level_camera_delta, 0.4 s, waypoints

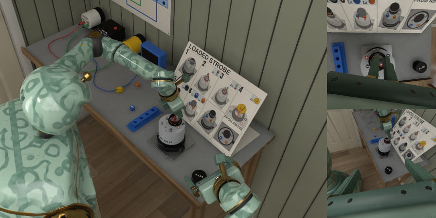R 132 860 592, -26 53 81, 86 -26 45, 110. L 72 1024 960, 30 94 15, 46 0 -89, 12. Base. Camera 1186, 1 72 69, 100 -1 0

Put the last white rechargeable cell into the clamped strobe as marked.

R500500500 L500509500500500500494 B500500500
